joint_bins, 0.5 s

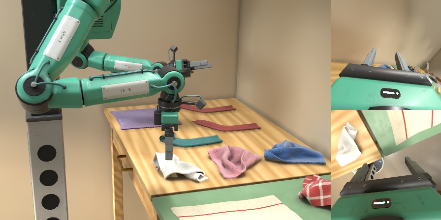R joints -40 26 26 128 36 -96 13, 223 -457 310, -2 1 -100, -25 -97 0, 110. L joints -4 29 -29 104 -150 -15 -167, 554 138 424, 85 -50 18, -53 -78 33, 56. Torso joints 886. Base. Camera -137 -1748 846, 25 92 -30, 97 -26 0

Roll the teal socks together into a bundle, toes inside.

134 130 101 138 112 125 130 220 128 128 128 128 128 128 128 131 128 128 128 128
